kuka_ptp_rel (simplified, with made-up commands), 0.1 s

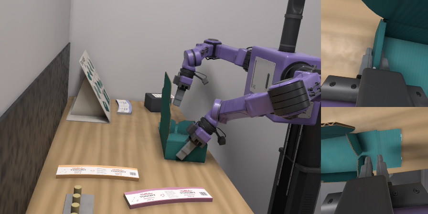R joints 100 66 78 134 -73 -90 96, 418 -186 123, 23 9 -97, -1 -99 -10, 12. L joints 93 57 59 134 -126 -78 116, 449 170 26, 58 -2 -81, -4 -100 0, 13. Torso joints 777. Base. Camera 718 1364 507, -14 -96 -25, -99 12 11

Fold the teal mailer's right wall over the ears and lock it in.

R: PTP_REL {A1 -1.38, A2 4.42, A3 -0.69, A4 -2.74, A5 3.70, A6 3.16, A7 -9.69}
R: GRIP(0.0)
L: GRIP(4.1)
